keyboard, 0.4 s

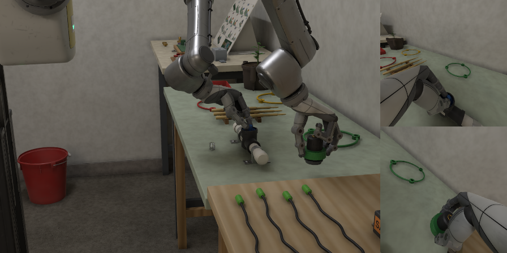R 292 429 1156, 1 100 0, 97 0 24, 47, tips 13 19 134, 27 82 135, 7 82 135, -11 47 60. L 149 421 1347, 52 78 -34, -55 0 -83, 0, tips 17 -39 133, 18 -61 135, 7 -49 69, -11 -47 61. Camera 500, -1 30 95, 100 2 0

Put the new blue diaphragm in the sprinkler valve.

R> x15 L> z11 thumb -1 6 0 index -1 -11 0 middle 0 1 7 ring 0 2 6
